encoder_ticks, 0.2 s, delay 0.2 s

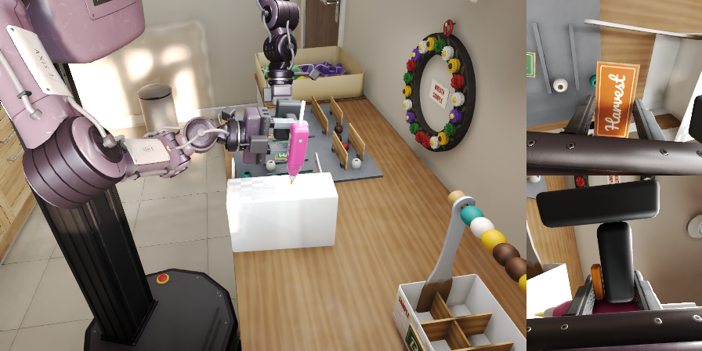R joints 40 26 -112 98 69 -31 -53, 472 35 255, 91 38 -15, 15 4 99, 45. L joints 84 61 -121 109 -39 -2 -32, 399 202 172, 5 -34 -94, 26 -90 34, 49. Torso joints 888. Base. Camera 569 -671 656, -20 79 -57, 98 22 -5
2501,2342,777,3163,2835,1696,1447,45,2999,2742,670,3289,1599,2026,1679,49,888,0,0,2048

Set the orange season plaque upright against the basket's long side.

2489,2347,770,3180,2856,1704,1427,39,2999,2742,670,3289,1599,2026,1679,40,888,0,0,2048
